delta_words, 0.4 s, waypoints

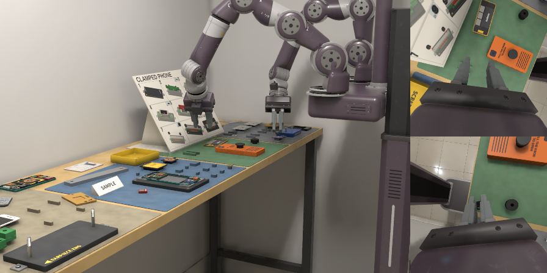R 267 392 2083, -7 85 -53, -99 0 14, 13. L -8 345 1932, 13 84 53, 97 1 -25, 39. Base. Camera 455, 0 20 98, 100 0 0

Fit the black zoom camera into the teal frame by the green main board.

R up 9 tipaway 0 close 3 L right 0 tipaway 0 B500500500
